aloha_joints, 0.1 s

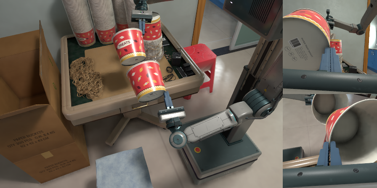R joints -5 55 111 105 -66 -74, 472 -318 358, 25 81 -53, 97 -19 16, 2. L joints 8 0 68 110 -101 -103, 474 42 241, -11 -92 38, -99 10 -3, 0. Torso joints 931. Camera 716 577 888, -16 -66 -74, -96 29 -6
[0.145, -0.008, 1.183, 1.923, -1.764, -1.793, 0.00, -0.080, 0.958, 1.940, 1.835, -1.155, -1.295, 0.02, 0.931]

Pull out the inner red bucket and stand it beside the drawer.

[0.145, -0.009, 1.184, 1.923, -1.764, -1.793, 0.00, -0.054, 0.925, 1.972, 1.566, -1.194, -1.224, 0.00, 0.931]
